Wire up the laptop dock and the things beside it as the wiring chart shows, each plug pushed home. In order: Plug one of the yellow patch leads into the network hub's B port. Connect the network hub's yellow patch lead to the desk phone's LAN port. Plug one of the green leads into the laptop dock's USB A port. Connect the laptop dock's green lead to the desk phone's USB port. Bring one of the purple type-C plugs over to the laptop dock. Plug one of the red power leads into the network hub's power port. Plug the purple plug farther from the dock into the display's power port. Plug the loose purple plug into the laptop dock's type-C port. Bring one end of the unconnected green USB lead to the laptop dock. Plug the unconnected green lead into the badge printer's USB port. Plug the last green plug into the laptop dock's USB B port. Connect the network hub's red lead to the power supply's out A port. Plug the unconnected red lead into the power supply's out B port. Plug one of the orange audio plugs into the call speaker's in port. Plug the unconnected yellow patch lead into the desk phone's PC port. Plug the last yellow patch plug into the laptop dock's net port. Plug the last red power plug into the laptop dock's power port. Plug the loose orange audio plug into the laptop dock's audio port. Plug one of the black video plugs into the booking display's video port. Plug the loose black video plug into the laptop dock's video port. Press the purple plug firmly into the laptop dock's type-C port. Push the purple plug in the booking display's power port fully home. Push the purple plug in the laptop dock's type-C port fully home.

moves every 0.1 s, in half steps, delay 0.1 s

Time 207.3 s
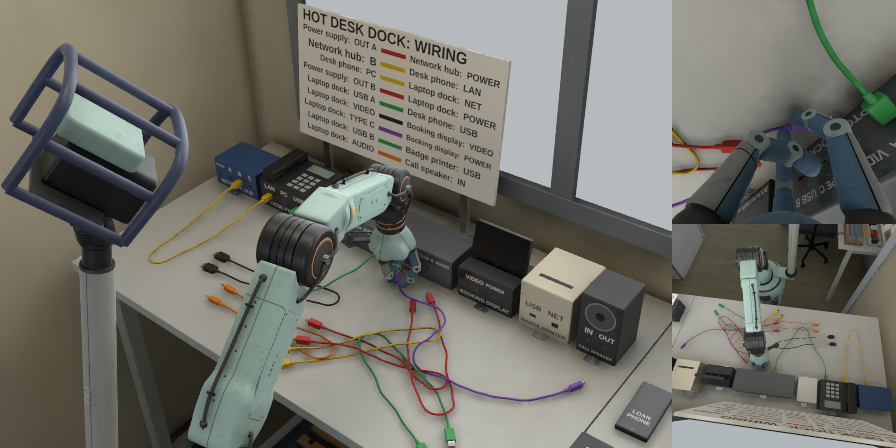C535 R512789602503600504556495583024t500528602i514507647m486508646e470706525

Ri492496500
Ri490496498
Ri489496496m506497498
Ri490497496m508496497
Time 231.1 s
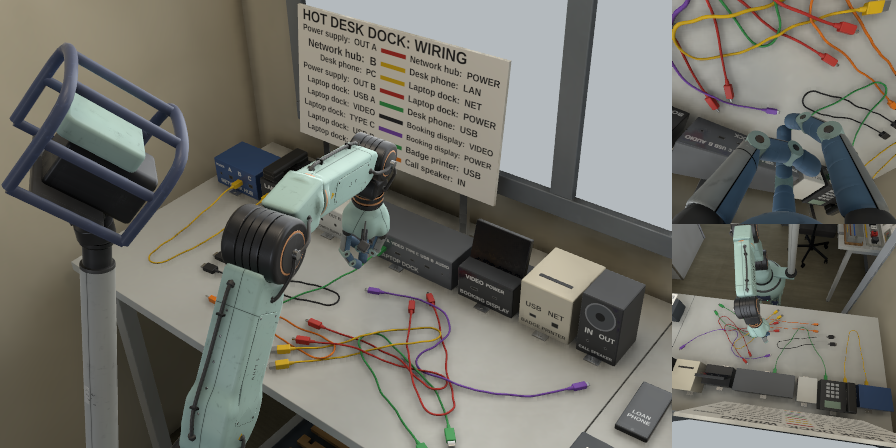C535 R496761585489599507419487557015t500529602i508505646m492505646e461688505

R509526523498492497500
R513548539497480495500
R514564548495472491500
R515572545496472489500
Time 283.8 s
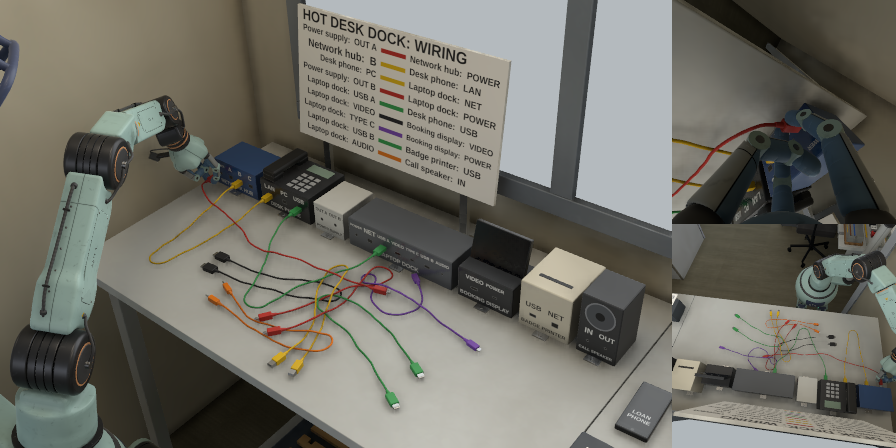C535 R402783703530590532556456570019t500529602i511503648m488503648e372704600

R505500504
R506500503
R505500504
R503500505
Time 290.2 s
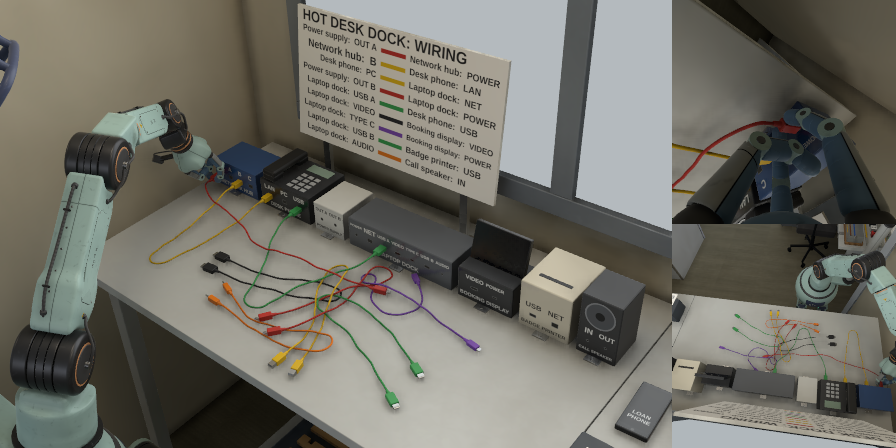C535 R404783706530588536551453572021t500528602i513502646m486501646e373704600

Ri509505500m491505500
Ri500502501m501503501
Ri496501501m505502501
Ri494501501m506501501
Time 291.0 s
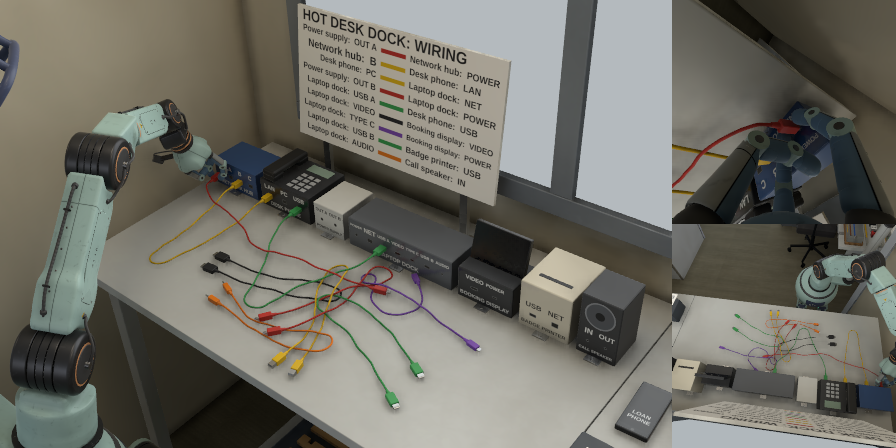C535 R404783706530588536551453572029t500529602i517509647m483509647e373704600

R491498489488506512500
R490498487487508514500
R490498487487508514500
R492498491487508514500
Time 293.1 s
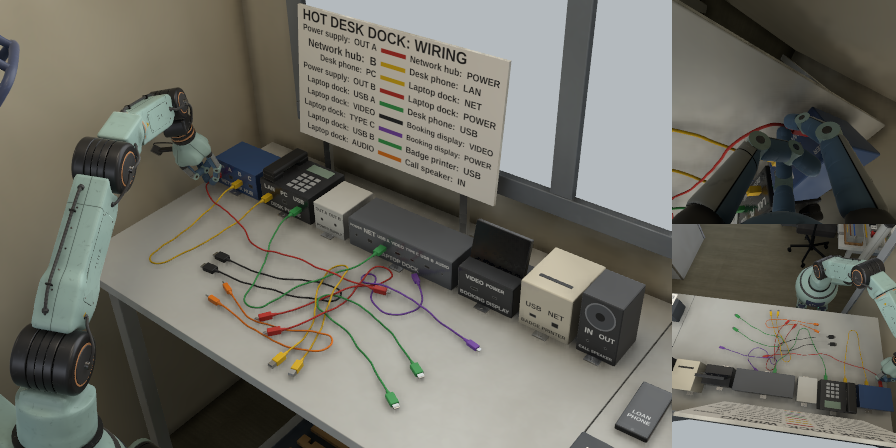C535 R401783702518596521563472573016t500529602i507504647m490506647e374709605

R503500505
R504500507
R507498508
R508498509i500502500m503502500
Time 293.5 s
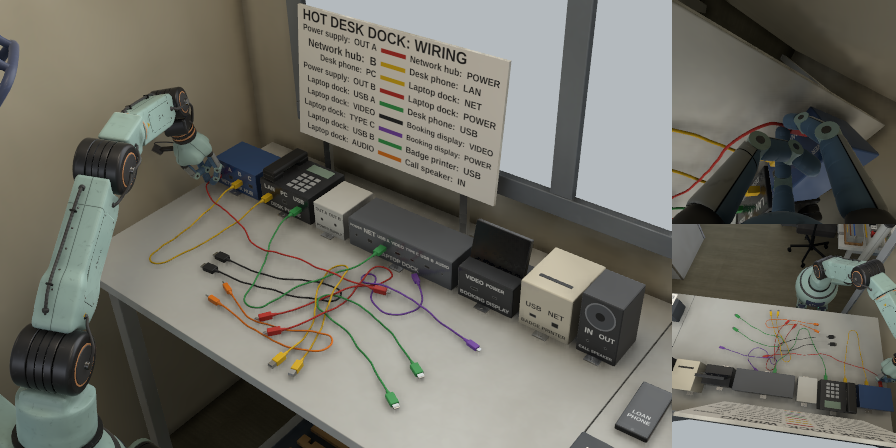C535 R402783703518596521563472573015t500528602i507503646m490504647e374710605

R507498512i500505501m504505500
R507500512i500509502m506509501
R510500513i499514502m506514501
R513500514i498518502m506519501
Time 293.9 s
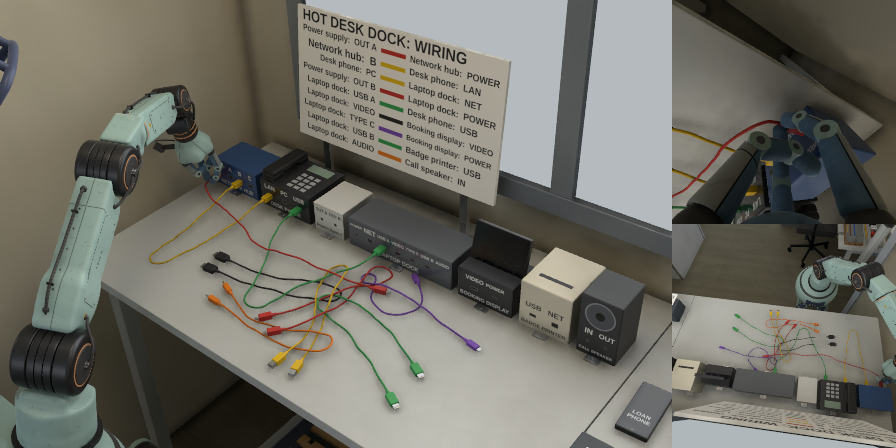C535 R402782704518596520563473573014t500529602i508500646m491500646e374712607

R514500515i496522502m503522501
R514500515
Ri498504501m500506501
Ri497506501m501510501
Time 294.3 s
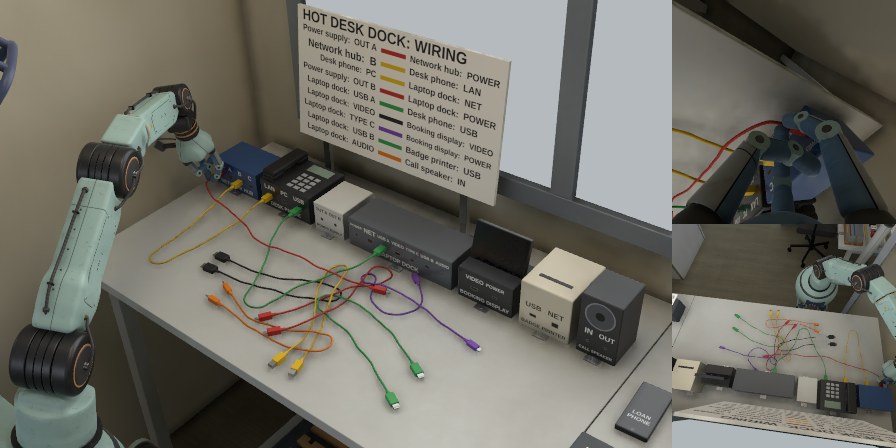C535 R403782705518596520563474573014t500529602i508502646m491501646e375714608

Ri497510502m502514502
Ri498517503m503522503
R508502507i498523504m501523505
R504502500i501525504m500524505
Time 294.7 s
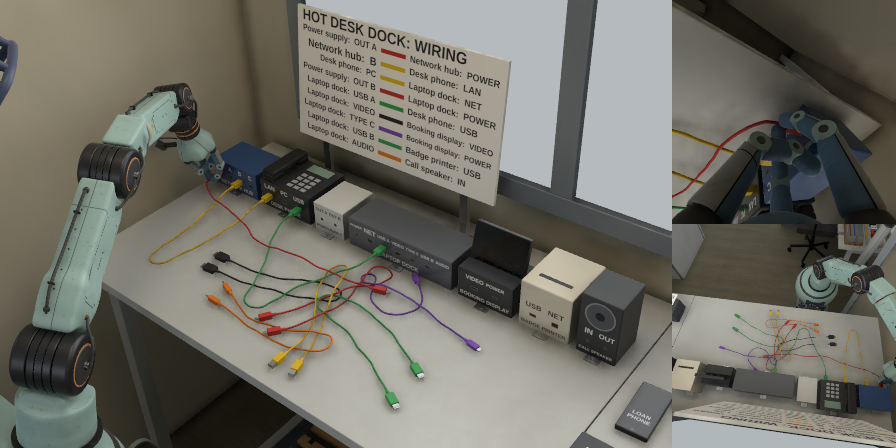C535 R403782706518596520563473573014t500528602i507498645m490498645e375715609

R498502492
R495502491
R496502493
R499502498i499491497m501493497
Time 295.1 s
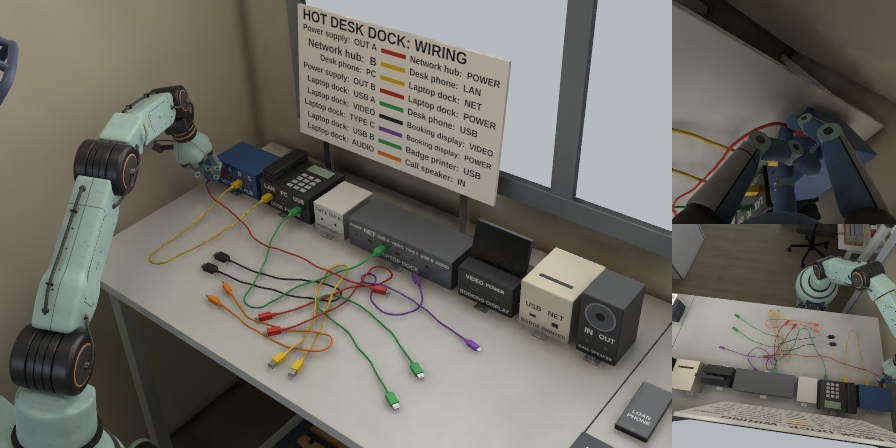C535 R401782703518596520563473573020t500529602i508510648m491509648e374711606

R503500501i498483494m501485494
Ri497476491m500480492
Ri498493498m501495498
Ri508510502m493509502
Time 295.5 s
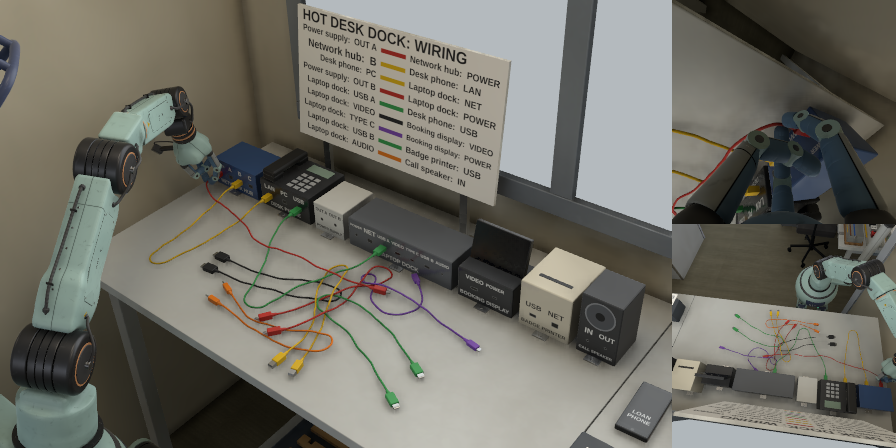C535 R401782703518596521563472573015t500528602i508497644m490499644e374710605

Ri509515503m493512503
Ri508512502m494509502
hold
hold
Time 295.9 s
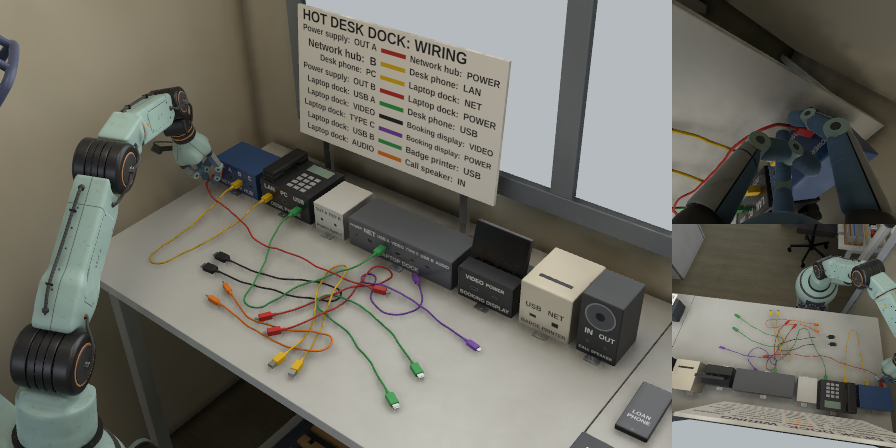C535 R401782703518596521563472573025t500528602i515507646m484508646e374710605

hold
hold
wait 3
R497486495
R493468483
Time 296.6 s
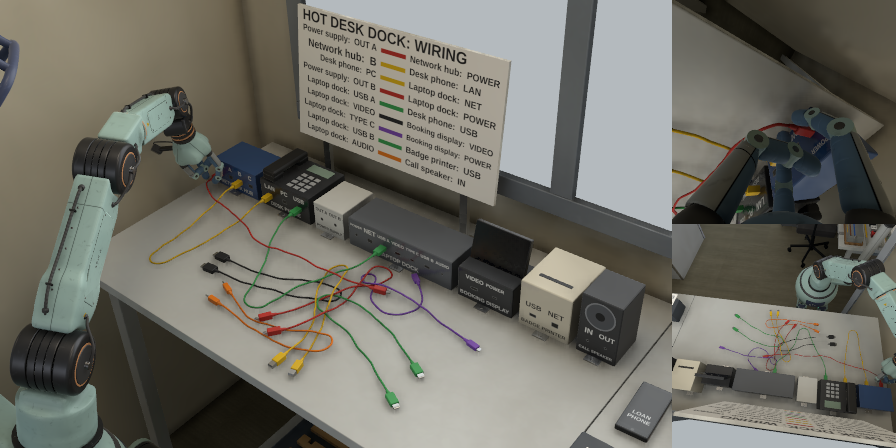C535 R401782703518596521563472573028t500529602i516509646m484509647e374710605

R492450458
R495438436
R508444426
R520460431
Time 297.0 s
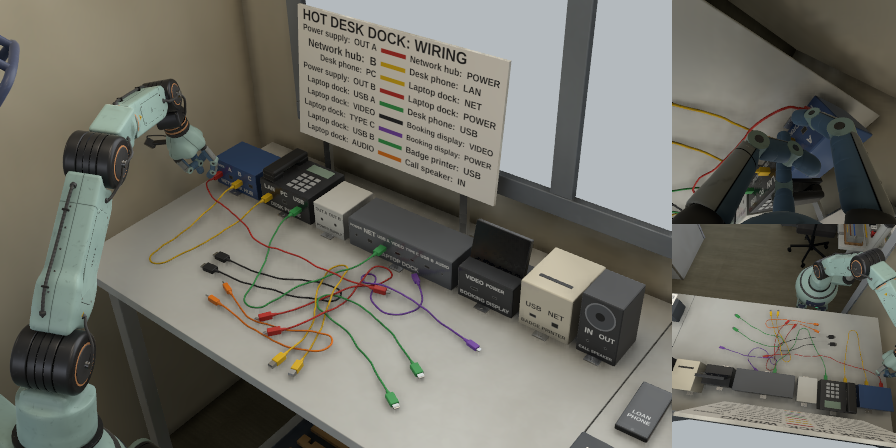C535 R399772694518596521563472573028t500528602i516509646m484509647e373700596

R522478450
R515488470
R509496488
hold
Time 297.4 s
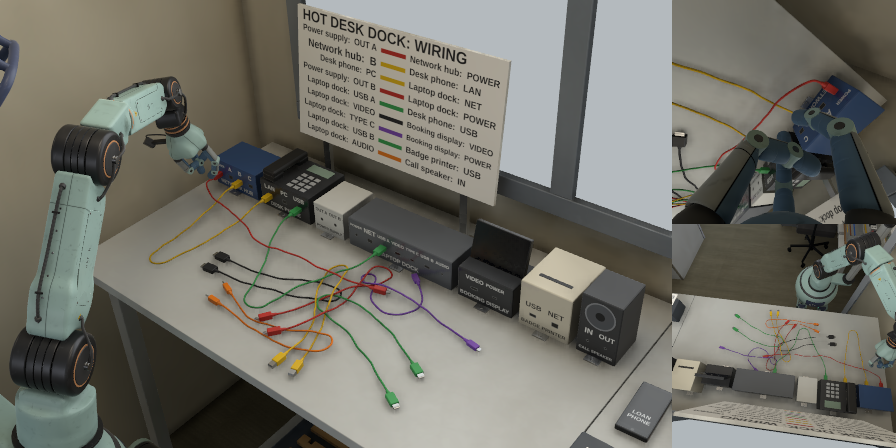C535 R403766683518596521563472573028t500529602i516509646m484509647e374692586

R500500500
hold
hold
B500498500
B500496500
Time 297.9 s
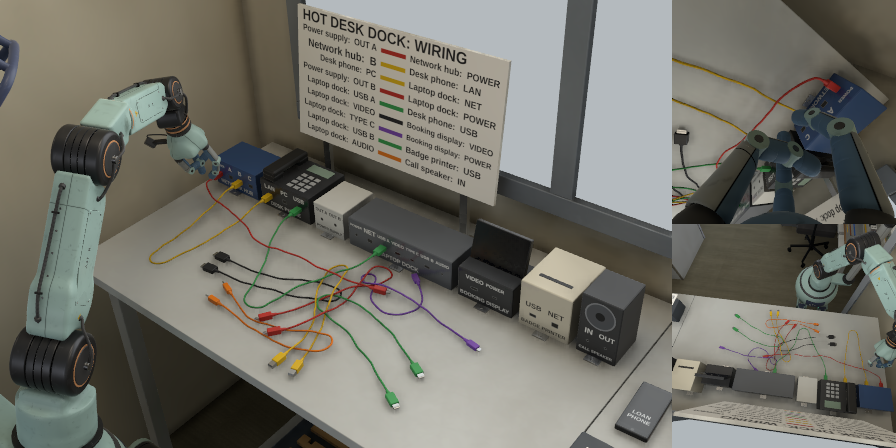C535 R404766682518596521563472573028t500529602i516509646m484509647e374692586

B500493500
B500489500
B500486500
B500483500
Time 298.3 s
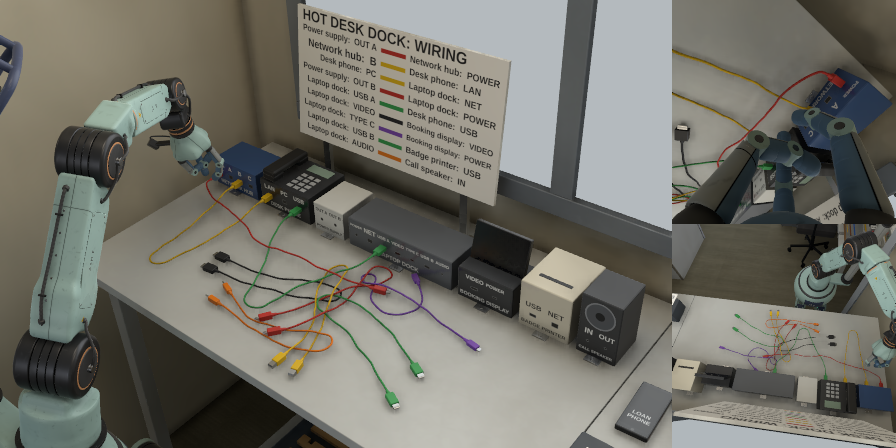C535 R406766680518596521563472573028t500528602i516509646m484509647e376692584

B500481500
B500479500
B500476500
B501473500
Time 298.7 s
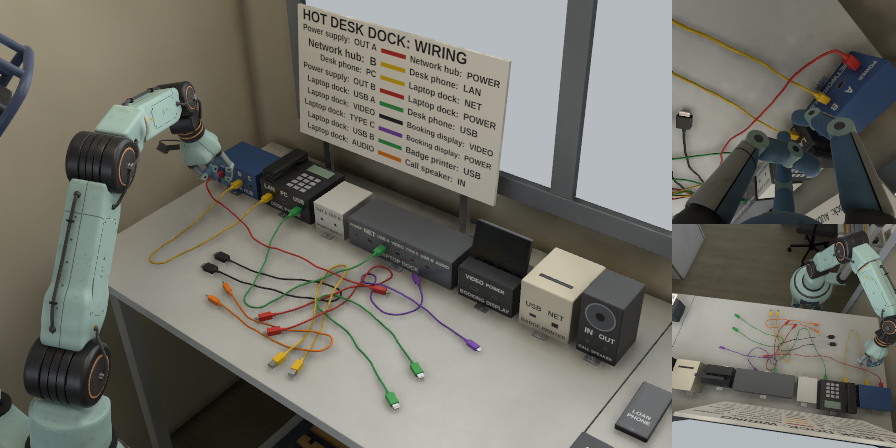C535 R413766674518596521563472573028t500529602i516509646m484509647e382692578

B501471500
B500469500
B500467500
B500466500
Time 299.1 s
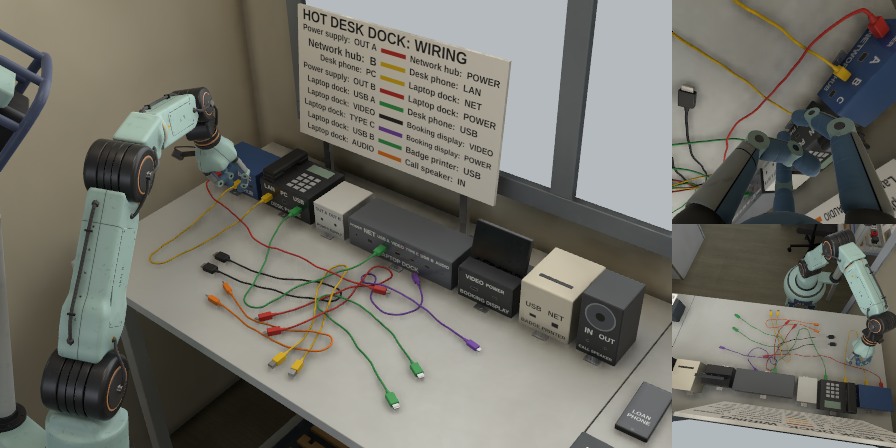C535 R423766666518596521563472573028t500528602i516509646m484509647e392692570

B500465500
B500464500
B500462500
B501462500
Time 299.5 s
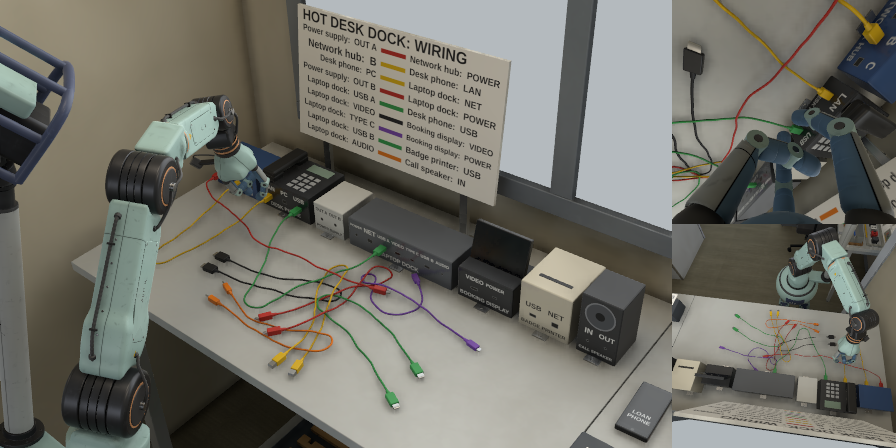C535 R436766655518596521563472573028t500529602i516509646m484509647e404692560

B501461500
B500462500
B500462500
B500461500
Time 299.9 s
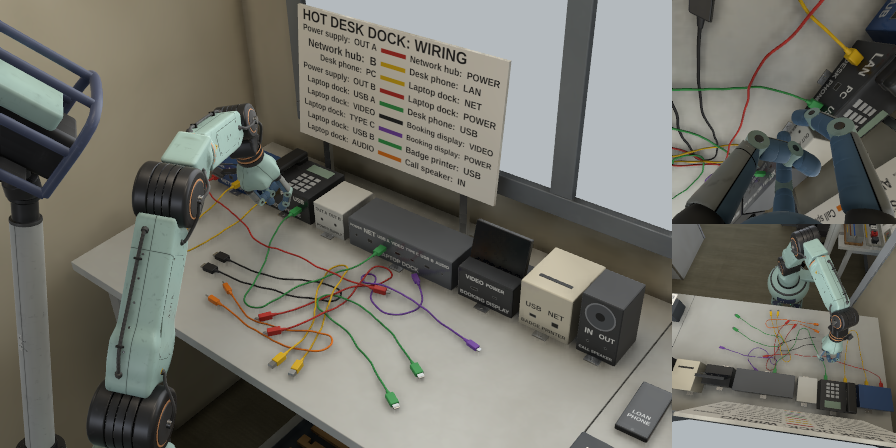C535 R449766644518596521563472573028t500528602i516509646m484509647e417692549

B500462500
B501463500
B501464500
B500466500
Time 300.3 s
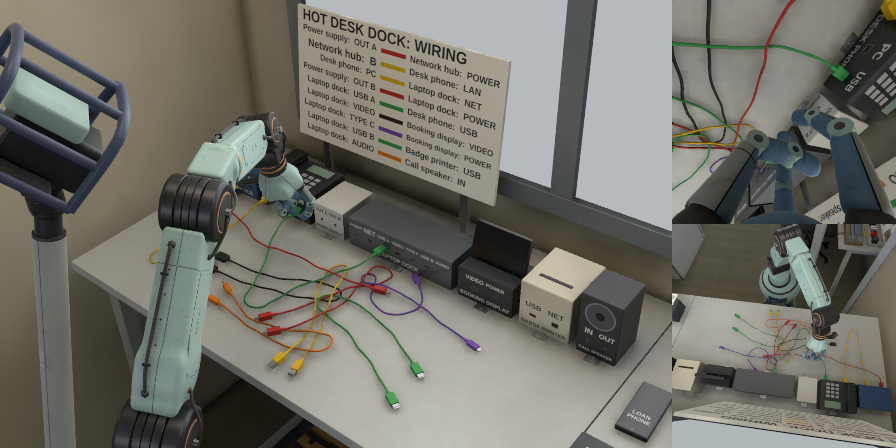C535 R462766634518596521563472573028t500528602i516509646m484509647e430692538

B500467500
B500468500
B500471500
B500473500
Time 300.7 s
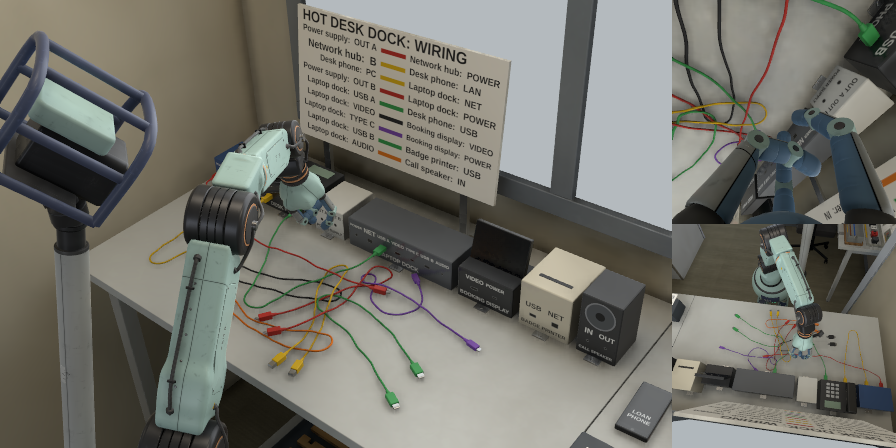C535 R473766624518596521563472573028t500529602i516509646m484509647e441692529

B500475500
B500477500
B501480500
B501483500
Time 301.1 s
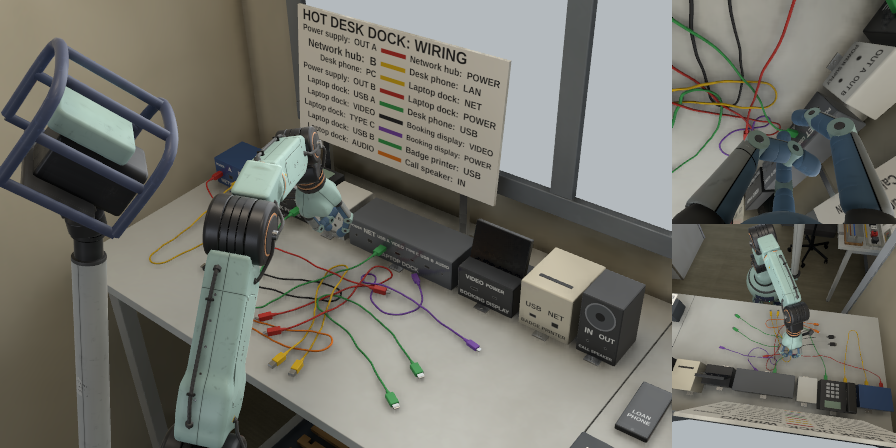C535 R481766617518596521563472573028t500528602i516509646m484509647e450692522

B500486500
B500489500
B500491500
B500495500
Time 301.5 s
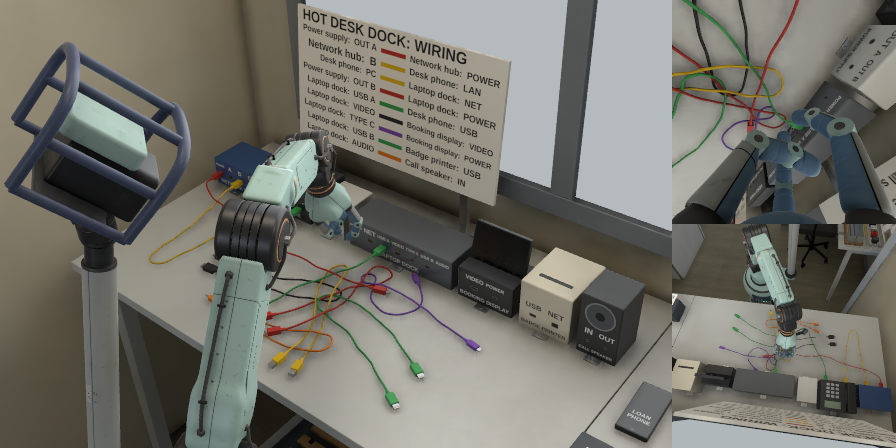C535 R485766614518596521563472573028t500529602i516509646m484509647e455692518

hold
hold
hold
hold
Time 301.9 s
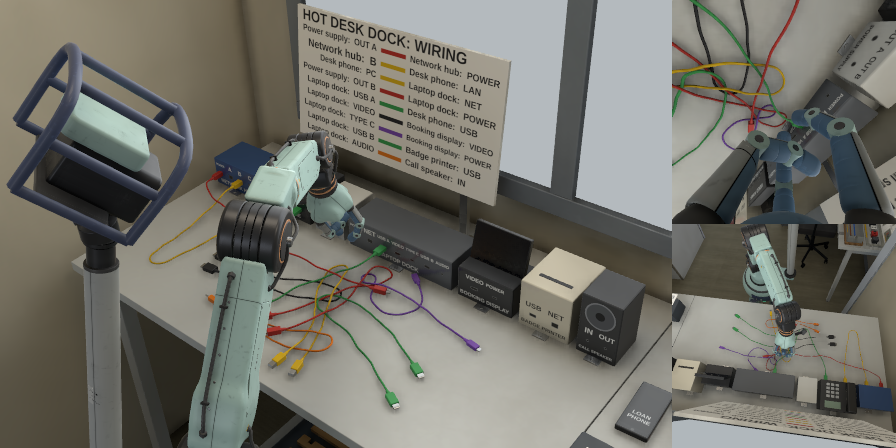C535 R486766613518596521563472573028t500528602i516509646m484509647e456692517

R514500487500502500500
R528500472500506500500
R547500454498520504500
R564502439496538505500
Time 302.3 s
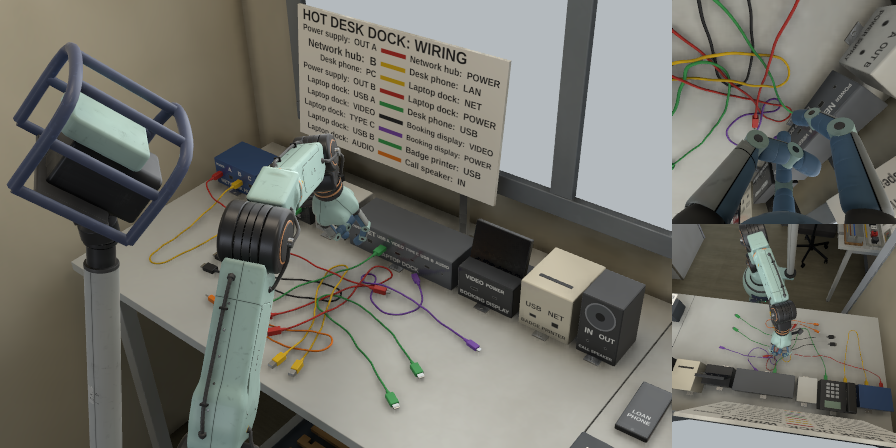C535 R490766609519596520566473570028t500529602i516509646m484509647e457691515

R571502435496550505500
R570502434494558506500
R569504436495564507500
R568504437496568509500
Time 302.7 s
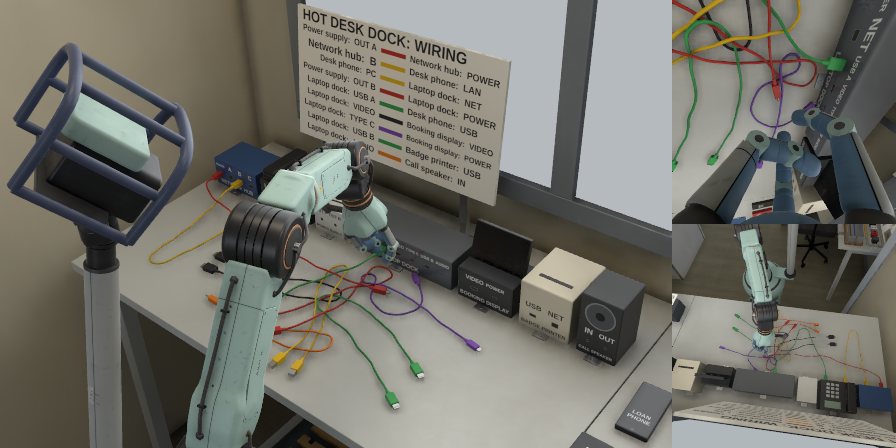C535 R505767594520598509589478539028t500528602i516509646m484509647e460689510

R563506440497568511500
R564506442499568510500
R565508441499570510500
R564510439501570509500
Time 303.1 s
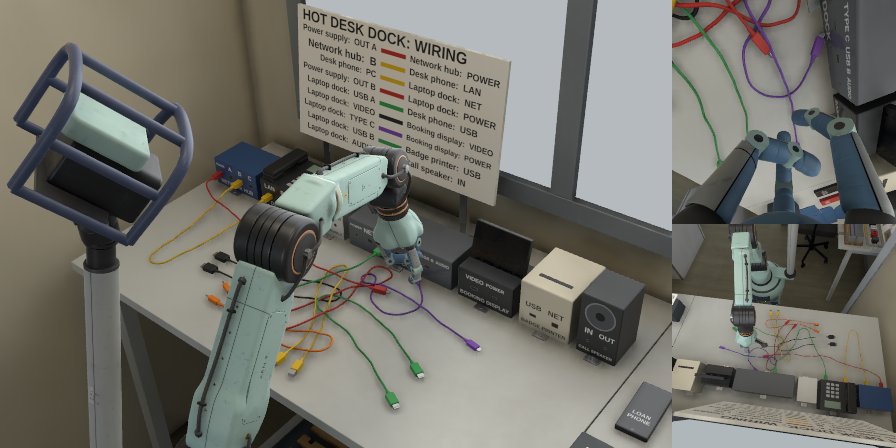C535 R519768581514599499598486489028t500528602i516509646m484509647e465690509

R566514438502566508500
R569516436502564508500
R570522434504558507500
R570530434503552505500
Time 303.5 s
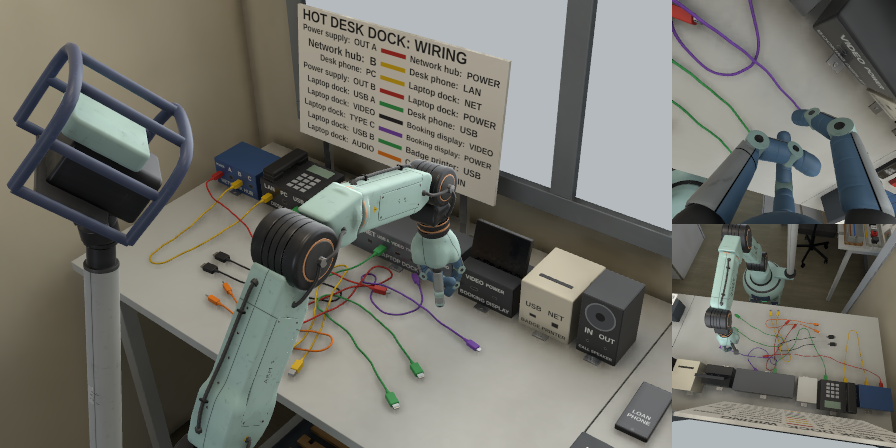C535 R534771567505600496581494442028t500529602i516509646m484509647e472692507

R563540440502536503500
R551544452501520502500
R530538471500508500500
R513528486
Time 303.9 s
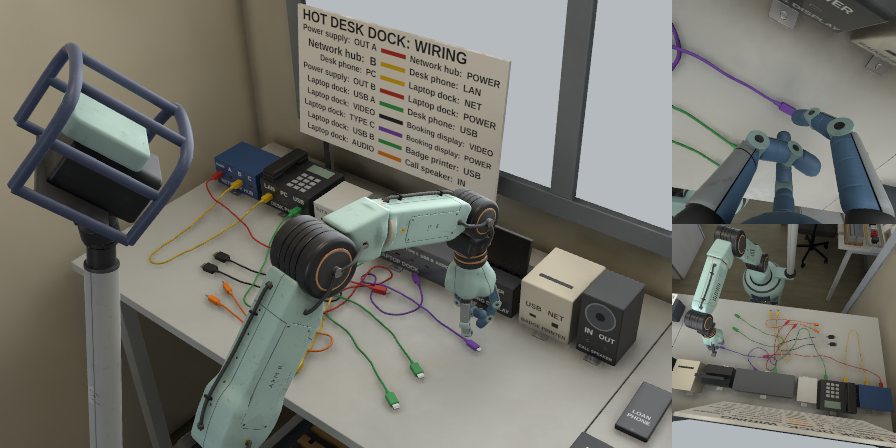C535 R546780555501600497565497424028t500528602i516509646m484509647e479694505

R504514495
hold
hold
hold
hold
